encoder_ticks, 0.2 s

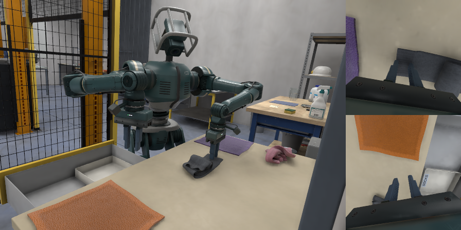R joints 83 59 -74 92 -94 100 -103, 487 -347 295, 1 0 -100, -71 -70 0, 26. L joints 89 24 -104 102 -94 76 -75, 421 59 175, 0 0 -100, 46 -89 0, 27. Torso joints 378. Base. Camera 1120 -565 568, -85 48 -24, 47 88 8
2991,2723,1206,3096,983,3182,878,26,3056,2324,865,3203,973,2914,1196,27,378,0,0,2048

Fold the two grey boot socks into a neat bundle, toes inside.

2991,2723,1206,3096,983,3182,878,26,3055,2324,864,3203,971,2912,1196,27,378,0,0,2048
